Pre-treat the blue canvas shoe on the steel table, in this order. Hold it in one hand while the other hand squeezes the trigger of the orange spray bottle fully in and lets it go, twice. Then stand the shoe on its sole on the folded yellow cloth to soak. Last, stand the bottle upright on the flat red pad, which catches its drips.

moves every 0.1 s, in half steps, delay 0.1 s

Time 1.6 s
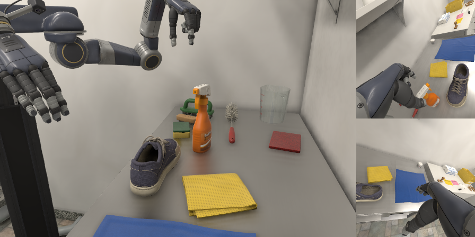C520 R438541375512598515576500435096t515488623i521606624m504606625r487607622l472604602e348528352 L503517458500599485434512575038t516490626i516418627m506456573r490459565l479461559e469533520

R561540565503480495500 L497524505475472500500t499510499i499489499m500500502r500500501l500500501e484566500
R561540565503480495500e542518526 L498524507475474498500m500500501
R561540565503478495500 L498526507475474498500
R561538565503478495500 L496524507475472500500
R561542565503480495500 L495526505477472500500
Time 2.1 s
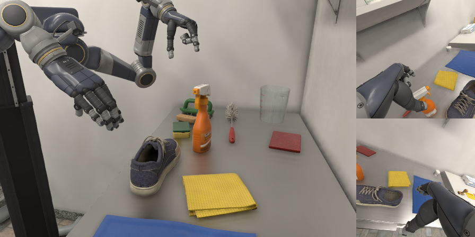C520 R456552393512597520588499452096t515488623i521606624m504606625r487607622l472604602e361534359 L504524458507592463418527550054t515500625i515406626m506456574r490460566l479461560e463551522

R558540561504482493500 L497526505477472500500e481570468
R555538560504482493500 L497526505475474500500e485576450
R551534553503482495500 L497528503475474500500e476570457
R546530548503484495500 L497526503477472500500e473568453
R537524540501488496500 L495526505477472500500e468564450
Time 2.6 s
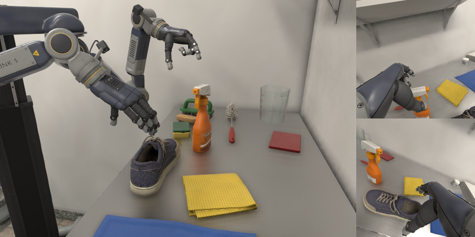C520 R473563409512596525595497469096t515488623i521606624m504606625r487607622l472604602e372539370 L504531459519582445408534519054t515500625i515406626m506456574r490460566l479461560e456570514

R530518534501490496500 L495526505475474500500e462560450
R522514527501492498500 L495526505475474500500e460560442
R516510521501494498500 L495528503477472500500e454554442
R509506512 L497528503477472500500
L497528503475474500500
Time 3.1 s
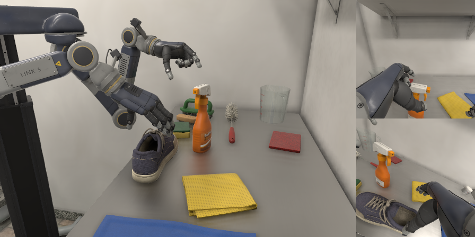C520 R480568416511596527597495477096t515488623i521606624m504606625r487607622l472604602e378541377 L505539460535568435407534486054t515500625i515406626m506456574r490460566l479461560e444587499

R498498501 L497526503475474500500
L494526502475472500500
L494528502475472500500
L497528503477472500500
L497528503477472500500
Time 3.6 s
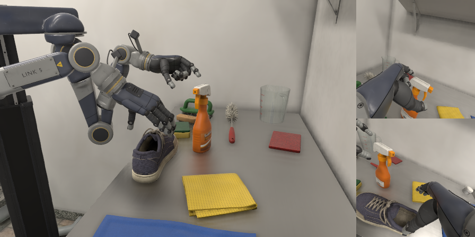C520 R481568417512596527597495477096t515488623i521606624m504606625r487607622l472604602e379541378 L505546460552552432415526455054t515501625i515406626m506456574r490460566l479461560e425598485

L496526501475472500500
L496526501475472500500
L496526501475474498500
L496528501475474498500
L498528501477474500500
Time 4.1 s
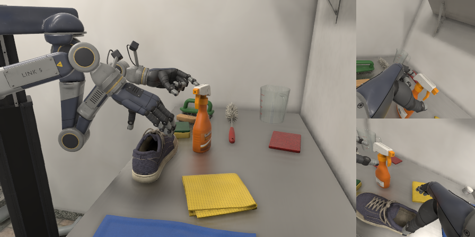C520 R481568416512596527597495477096t515488623i521606624m504606625r487607622l472604602e379541378 L506553461569537437430512430054t515501625i515406626m506456574r490460566l479461560e404600475

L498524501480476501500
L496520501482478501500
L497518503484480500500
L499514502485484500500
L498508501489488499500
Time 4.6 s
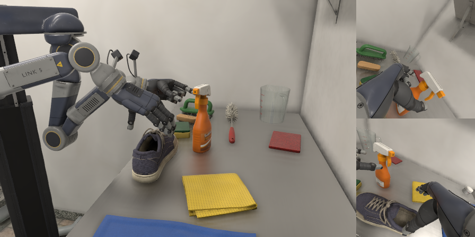C520 R481568416512596527597495477096t515488623i521606624m504606625r487607622l472604602e379541378 L506559461581527447446498416054t515501625i515406626m506456574r490460566l479461560e392598473

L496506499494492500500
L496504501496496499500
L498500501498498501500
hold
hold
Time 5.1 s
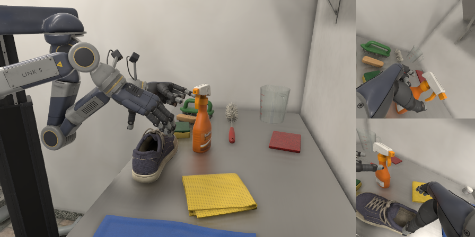C520 R481568416512596527597495477096t515488623i521606624m504606625r487607622l472604602e379541378 L506560461584524451451494413054t515501625i515406626m506456574r490460566l479461560e391598473

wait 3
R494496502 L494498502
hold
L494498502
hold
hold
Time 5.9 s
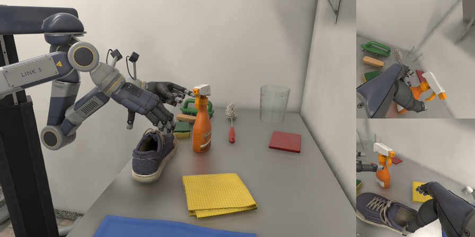C520 R480568417512596527597495477096t515488623i521606624m504606625r487607622l472604602e379541377 L506560461584525451451494413054t515501625i515406626m506456574r490460566l479461560e390598473

R495498520 L496498518
R492500541500498500500 L493498535
R491504560e513498519 L489498546
R493512566e514500523 L489500553
R495538553e510514522 L489498551
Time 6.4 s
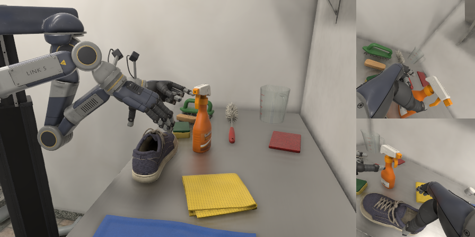C520 R480569424511596527597495477096t515488623i521606624m504606625r487607622l472604602e380541380 L505560467583525451451493413054t515501625i515406626m506456574r490460566l479461560e388597471

R499564535e500530516 L489498546
R499572519e497534513 L493498537
R498568509e494532508 L493498529
R499558502 L494498516
R499546502
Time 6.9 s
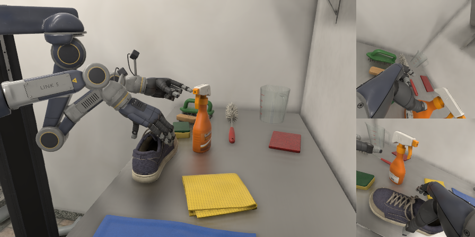C520 R480585433511596527597495478096t515488623i521606624m504606625r487607622l472604602e381547384 L504560479583525451451494413054t515501625i515406626m506456574r490460566l479461560e388596468

R497536503
R496528501
R498514499
hold
hold
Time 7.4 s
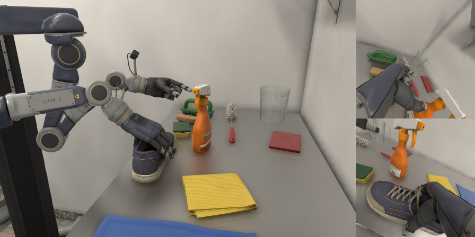C520 R480594433512596527597495478096t515488623i521606624m504606625r487607622l472605602e380552386 L504560479583525451451494413054t515501625i515406626m506456574r490460566l479461560e388597468

hold
Rt500505501i500495501m500495500r500495500
hold
Rt500505501i500493501m500495500r500495500
Rt500506500i500495500m500495500r500495500
Rt500506500i500495500m500495500r500495500
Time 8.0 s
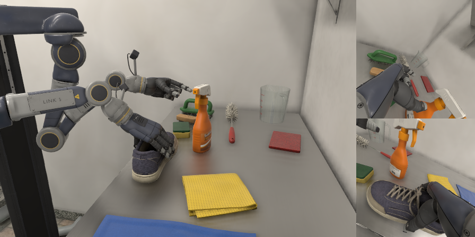C520 R480594433511596527597495478091t515494624i521598626m504601625r488601622l472605602e380552386 L504560479583525451451494413054t515501625i515406626m506456574r490460566l479461560e388597468

Rt500505500i500496500m500495500r500495500
Rt500505500i500495500m500495500r500495500
Rt500506500i500496500m500495500r500495500
Rt500506500i500496500m500495500r500495500
Rt500502500i500496500m500495500r500495500
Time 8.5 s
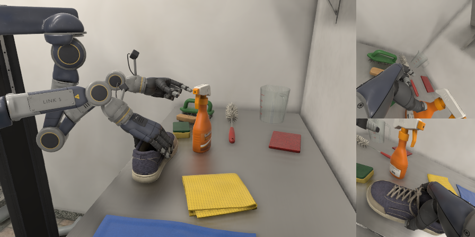C520 R480594433511596527597495478074t515503624i521591625m504592625r488592622l472605602e380552386 L504560479583525451451494413054t515501625i515406626m506456574r490460566l479461560e388597468

Rt499500500i500496500m500495500r500495500
Rt500502500i500501500m499500500r499500500
Rt501519500i500493500m500497500r500498500l500499501
Rt502536496i500484499m500492499r500496500l500498501
Rt503546491i500477498m501488499r501494500
Rt502544491m500487499
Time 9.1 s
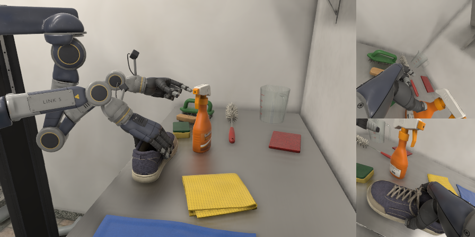C520 R480594433511596527597495478068t516506624i521588625m504590625r487591621l472604602e380552386 L503560479583524451451494413054t515501625i515406626m506456574r490460566l479461560e388597468

Rt501545489i500475497m500485498r500493500
Rr500493500
hold
hold
hold
Rt499544490
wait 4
Rt498544489m501486498r501493500
hold
R498490501 L498498492
R498476501 L502498475
R498456501 L504498460
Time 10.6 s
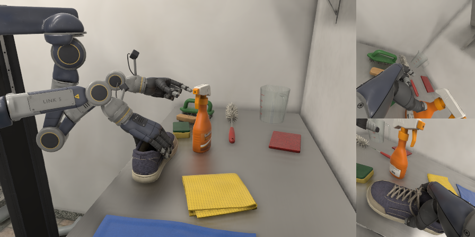C520 R480594433511596527597495477067t516507624i521587625m504590625r488590621l472604603e380552386 L504560478583525451451494413054t515501625i515406626m506456574r490460566l479461560e388597468

R496438499 L503498450
R495424489502502499500e505464486 L503498448
R494420470502506499500e501462479 L502498454
R494430446500510500500e492466471 L502498462
R490448424500514500500 L502498470
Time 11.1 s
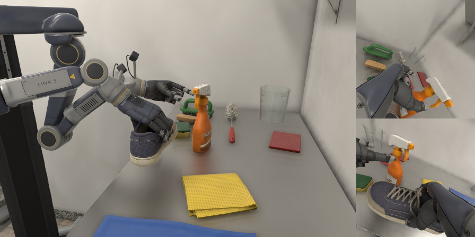C520 R480577430512595527597495475067t515506624i521587625m504590625r488591621l472604602e381545382 L505560466584525451451494413054t515501625i515406626m506456574r490460566l479461560e389597471

R491462409500518500500 L499500482
R489472404500520500500
R488476408500520500500
R489478412500518500500e478492471
R492480422499516498500e478490473 L499498502
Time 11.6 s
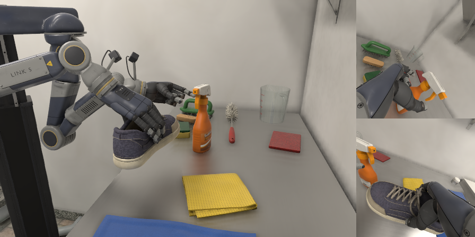C520 R478568406516596525591495459067t515506624i521587625m504590625r488591621l472604602e375541373 L506561461584525451451494413054t515501625i515406626m506456574r490460566l479461560e390598473

R492482430500514500500e482488478
R492484440500512500500e488492485
R493484450500510500500e491492488
R494488460500508500500e491494490
R494488470499506498500e494494493 Le498498494
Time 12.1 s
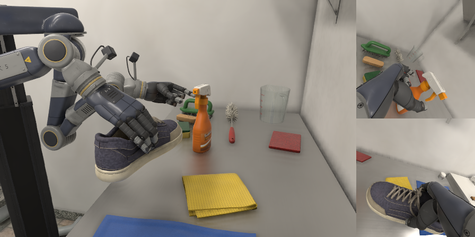C520 R476564387519596522585495448067t515506624i521587625m504590625r488591621l472604602e370539367 L506561461583525451451494413054t515501625i515406626m506456574r490460566l479461560e391598473

R495492483499504498500 L496498501
R496494493
hold
hold
Rt500544490i500477498l499500500 L514500492
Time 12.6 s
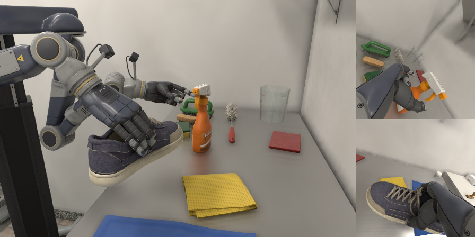C520 R476563382520595522583495445067t515506624i521587625m504590625r488591621l472604602e369538366 L506560461583525451451494413054t515501625i515406626m506456574r490460566l479461560e390597472

L530502482
L536506480
L536508480
L528506482
L519504487
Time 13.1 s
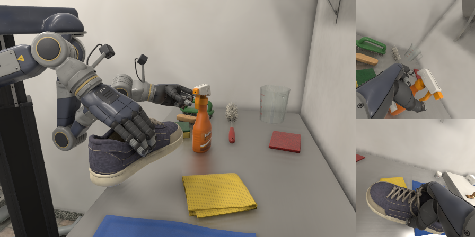C520 R476563382520596521583494445067t515506624i521587625m504590625r488591621l472605602e369538366 L514562456583525451451494413054t515501625i515406626m506456574r490460566l479461560e401600476

L509500494
L500498500
hold
hold
Lt500497500i500503500
Lt500489500i500510500
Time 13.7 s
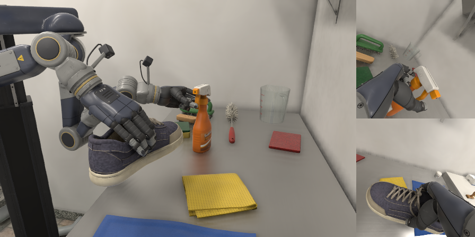C520 R476563382520596521583494445067t515506624i521587625m504590625r488591621l472605602e369538366 L517563454583525451451494413054t515500625i515406626m506456574r490460566l479461560e405600477

Li500510500
Rt502544490 Lt500490500i500510500
Lt500504500i500510500
Lt500501500i500500499
Lt501482499i501513499m500500498r500500499l500500499
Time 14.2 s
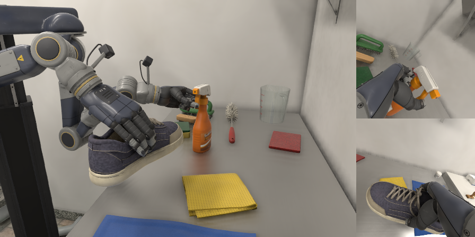C520 R476563382520596522583495445067t515506624i521587625m504590625r488591621l472605602e369538366 L517563455584525451451494413042t515495625i515419626m506456574r490460566l479461560e405600477

Lt503464494i503527494m500500497r500500497l501500497
Lt504455489i505539489m500500497
Lt505462489i505537488m500500497r500500497l501500497
Lt506460486i505542483m500500497r500500497
Lt506460486m500500497l500500498
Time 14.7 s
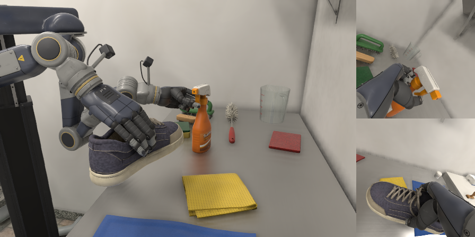C520 R476563382520596521583495445067t515506624i521587625m504590625r488591621l472605602e369538366 L517563454583525451451493413027t514482624i518424625m506456570r490460562l479461556e404600477

Lt507461486m500500497r500500497l500500498
Li505543483m500500497l500499498
Lm500500497r500499497l500499498
hold
L494496500t508461486m500499498l500499498
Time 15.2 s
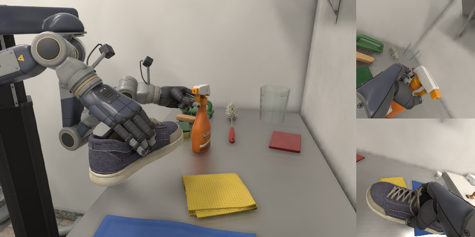C520 R476563382520596521583494445067t515506624i521587625m504590625r488591621l472605602e369538366 L517563455584525451451494413026t513481624i515424625m506456565r491459558l479460553e404600477

Lm500499498r499499499
hold
L496496501
Li506542484r500499499l500499499
L496496501t503479495i502523495
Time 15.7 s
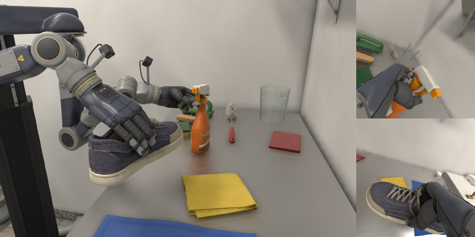C520 R476563382520596521583495445067t515506624i521587625m504590625r488591621l472605602e369538366 L517563454584525451451494413027t515481624i515424625m506455563r490458557l478459551e404600477

L496496499t499500500i501500500r500501500l500501500
Lt500501500i501498500r500501501l500501501
L493498498t501501500i501498500
L493500498t500498499i501501500
Rt503544490m500486499 L495500497t499503499i500497500m500501503r500500502l501500501
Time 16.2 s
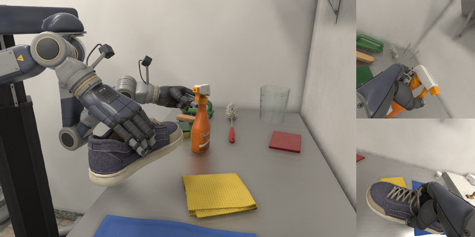C520 R476563382520595522583494445067t515506624i521587625m504590625r488591621l472605602e369538366 L516563453583524451451494413039t515490624i515417625m506455563r490459557l478459552e405600477

L495498497t499511499i500488500m500500506l501502503
L495498495i500486500m500500506r500501506l501502505
Lt500508500i500495500m500500506r500501504l500500504
L496498499t500501501i500503500m500501505l500500502
Lt500498501r500500502l500500502
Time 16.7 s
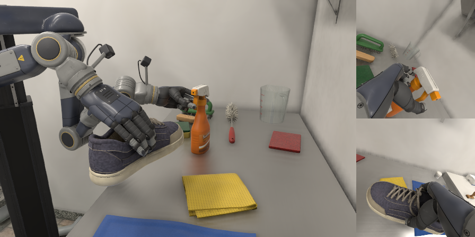C520 R476563382520596521583494445067t516507624i521587625m504590626r488591621l472604602e369538366 L516563453584525451451494413056t514502624i515405625m506456571r490460562l478460557e405600477

Lt501496501m500500502l501501502
Lt501497500r500500502l500500502
L496498501r500500502
Ll500500501
hold
Lt500496500i500504500
L496498499t500488500i500512500
L493498498t500488500i500512500
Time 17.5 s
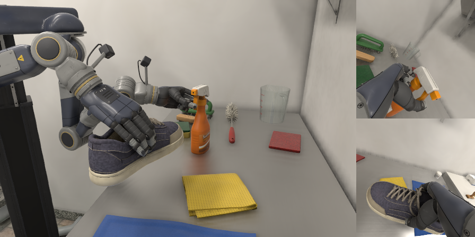C520 R476563382520596521583494445067t516507624i521587625m504590626r488591621l472604602e369538366 L516563452583525451451494413047t515496624i515411625m506456574r490460566l478461559e404600477

L494498500500498500500t500502500i500511500
Lt500494500i501507500
Rt501544490i499477497m500486498l501500500 Lt502475497i503521497m500500498r500500498l501499498
Lt503457491i504534491m500500497r500500497
Lt504456488i504539487m500500497r500500497l501500497
